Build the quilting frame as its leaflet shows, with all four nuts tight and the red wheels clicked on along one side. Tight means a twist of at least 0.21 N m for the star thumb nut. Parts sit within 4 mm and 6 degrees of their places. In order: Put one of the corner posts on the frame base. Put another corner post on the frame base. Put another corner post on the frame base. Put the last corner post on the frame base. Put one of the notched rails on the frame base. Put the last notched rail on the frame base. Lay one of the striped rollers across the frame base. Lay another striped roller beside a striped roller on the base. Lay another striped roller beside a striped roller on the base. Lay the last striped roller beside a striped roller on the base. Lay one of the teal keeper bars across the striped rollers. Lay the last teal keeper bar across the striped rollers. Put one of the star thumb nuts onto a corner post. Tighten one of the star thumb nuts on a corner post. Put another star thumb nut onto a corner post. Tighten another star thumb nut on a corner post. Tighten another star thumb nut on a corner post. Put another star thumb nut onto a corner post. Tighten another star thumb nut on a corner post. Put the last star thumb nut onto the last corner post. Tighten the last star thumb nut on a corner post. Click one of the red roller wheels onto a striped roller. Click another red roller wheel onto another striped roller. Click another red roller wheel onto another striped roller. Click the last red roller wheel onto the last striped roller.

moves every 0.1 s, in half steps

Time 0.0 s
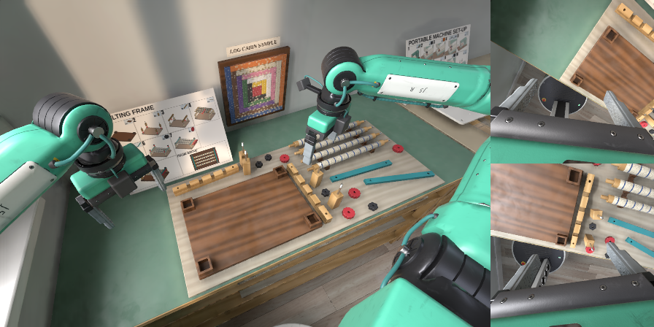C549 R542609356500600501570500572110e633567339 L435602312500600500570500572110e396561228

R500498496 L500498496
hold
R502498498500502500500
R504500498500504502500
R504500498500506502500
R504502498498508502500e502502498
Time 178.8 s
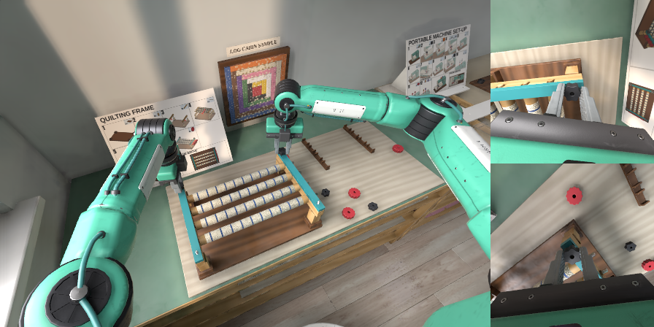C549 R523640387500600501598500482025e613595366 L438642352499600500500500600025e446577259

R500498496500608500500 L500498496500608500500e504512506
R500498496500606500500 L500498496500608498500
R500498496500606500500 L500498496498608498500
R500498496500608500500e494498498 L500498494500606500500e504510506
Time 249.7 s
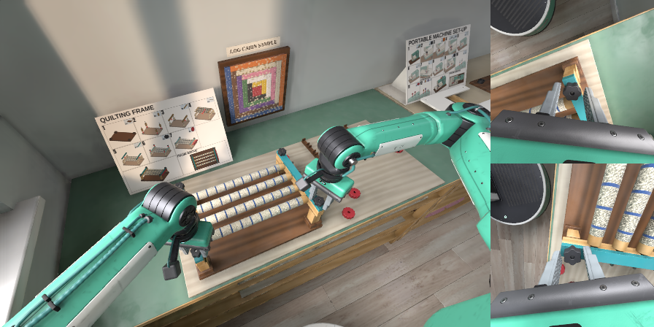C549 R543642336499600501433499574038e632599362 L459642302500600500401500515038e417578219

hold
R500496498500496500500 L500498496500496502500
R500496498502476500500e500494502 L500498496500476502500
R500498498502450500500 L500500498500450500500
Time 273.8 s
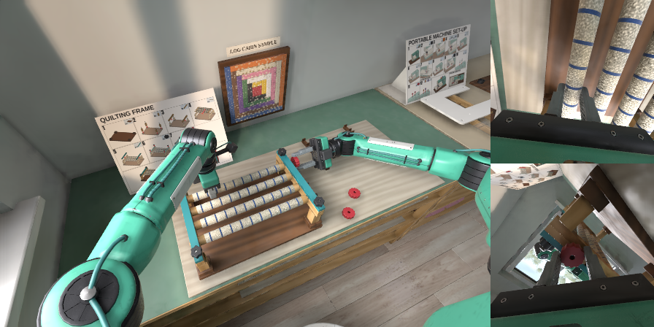C549 R532647381407500463521583448038e655627344 L462651352499600500538500408024e447582261

R488498493
R488498491
R490498492
R490496494 L504498498
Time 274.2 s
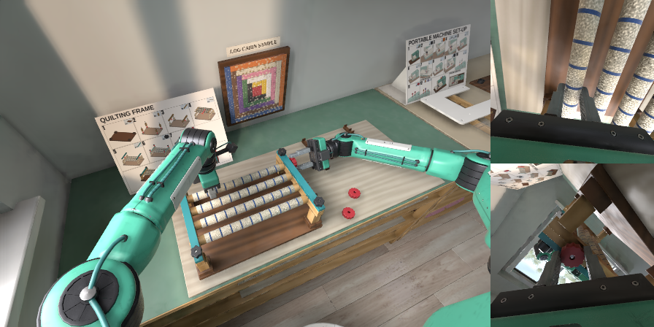C549 R530647380407500463521583448038e654628345 L462651352499600500538500408024e447582261

R488498493500500500500 L506498500
R486498491 L512498501
R482498489 L516498503
R481496487 L520498505
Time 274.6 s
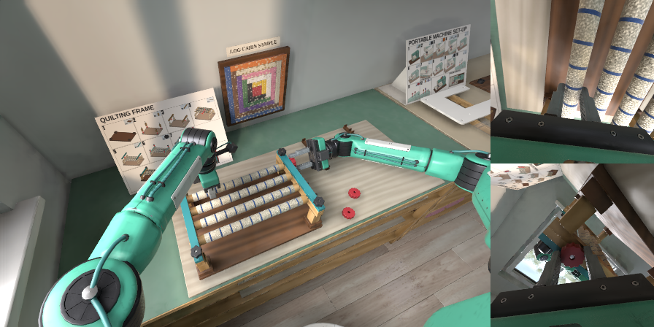C549 R530647380407500463521583448038e653628345 L462651352498600500539500408024e447582261

R481498487
L520498503502500496500
hold
hold
R488498489 L514498501
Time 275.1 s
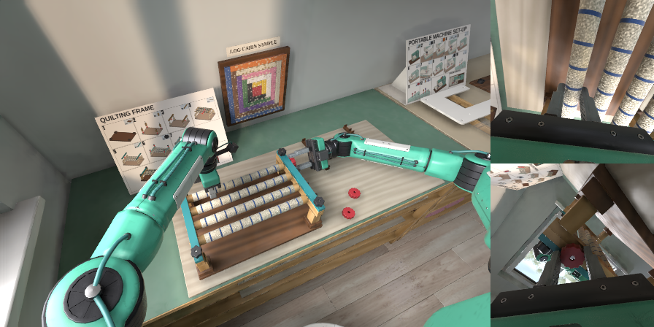C549 R529647380407500463521583448038e653628345 L462651352498600499539500408024e448582261

R494498492 L510498498
R498498494 L504498496
R502498496 L498498494
R502498496
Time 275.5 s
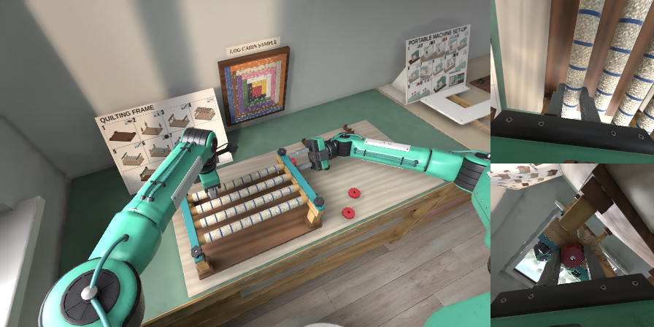C549 R529647380407500463521583448038e653628345 L462651352499600500539501408024e447582261

hold
L496498496
hold
hold
R500498498 L500498496
hold
L500498496500500500500
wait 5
R500498496500500500510 L500498496500500500513
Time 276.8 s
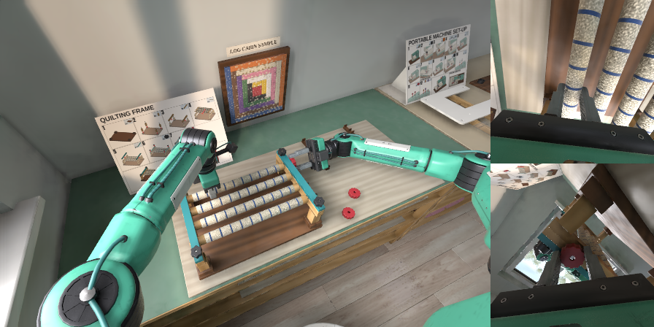C549 R529647380407500463521583448038e653628345 L462651352499600500538501408024e447582260

hold
hold
R500496498
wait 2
L500496498
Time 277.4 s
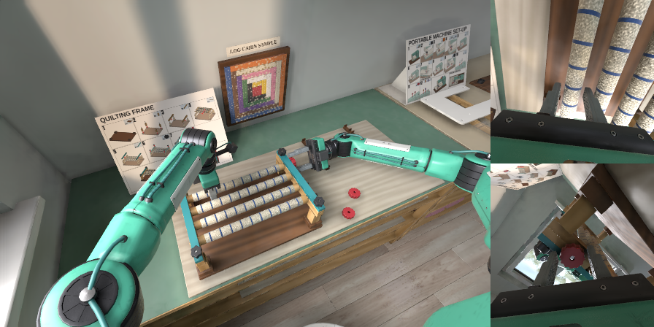C549 R529647380407500463521583448048e653628345 L462651352499600500538500408037e446582260

R508498500 L498490498
R522498505 L496480496
R545498514 L498458494
R565498519500500496500 L502438490
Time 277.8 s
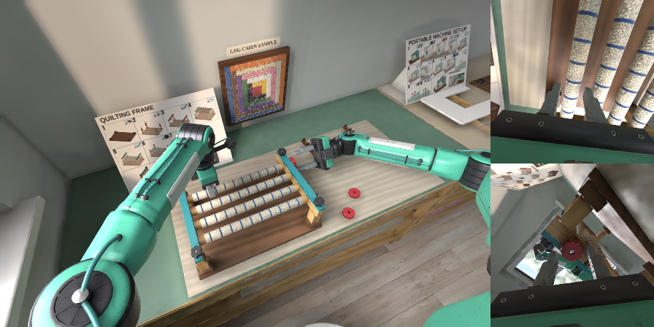C549 R536647382407500463521583448048e656627344 L462645352499600500538500408037e446580260

R579500518495500484500 L509430476500500498500
R584506508489502469505 L514438465e485462479
R579510490483506447500 L516470455e479470473
R569514473475510427500 L518502453
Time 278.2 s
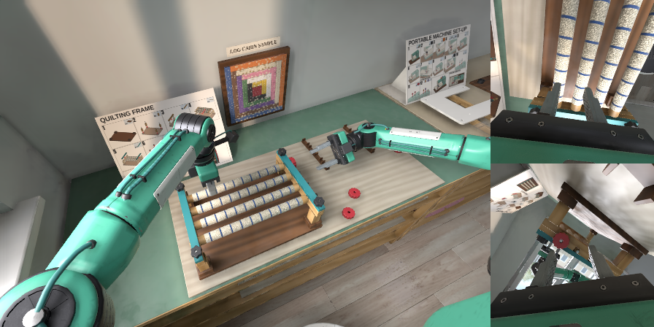C549 R553650383409523465541568439053e666612341 L465636345500600501538501408037e442572255

R562516465474518417500 L514522463
R560518461474526413500 L507526478
R562516461478536413500 L502518490
R562514461484542415500
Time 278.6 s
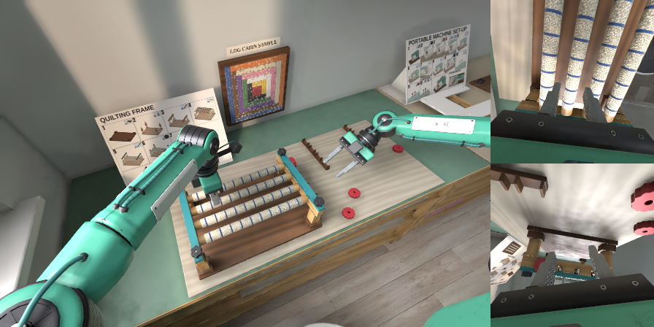C549 R566654375432569474554524419053e674593336 L466640341500600500538500408037e439574252

R564512461490548417500 L500498496
R566512461494552420500
R566512463500556424500 L500498498
R564512465508558426500
